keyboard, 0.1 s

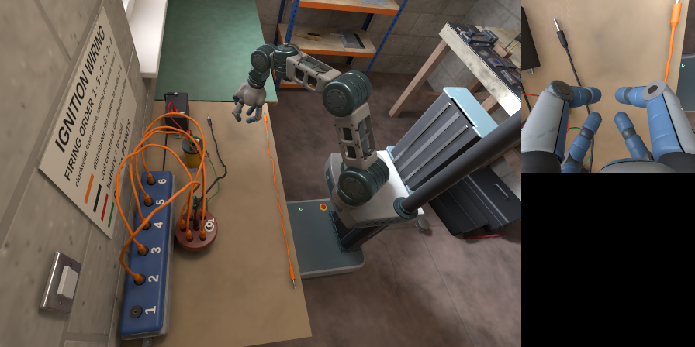R 36 730 753, -16 99 3, 72 14 -68, 34, tips 0 -26 157, 26 0 157, 0 26 157, -27 0 157. Base. Camera 1715, 11 83 55, 99 -14 0

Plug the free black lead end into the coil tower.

> a8 f7 w8 q3 l2
